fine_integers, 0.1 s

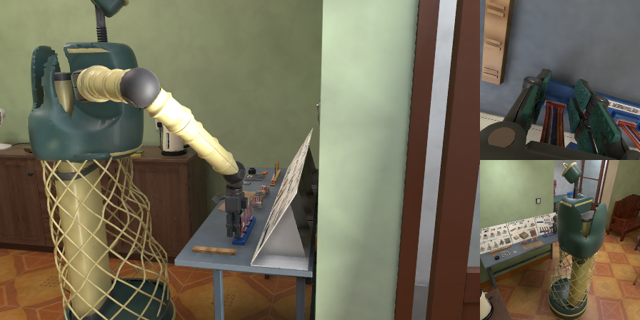R 639 -385 46, -1 1 -100, 16 99 1, 36. Base. Camera 745 -1822 675, -5 97 -24, 100 5 -2
63904,-38501,4604,-2510,-31252,-115,3610,0,0,0

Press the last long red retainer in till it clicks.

63867,-38472,5125,-2521,-31236,-121,3611,1,0,2
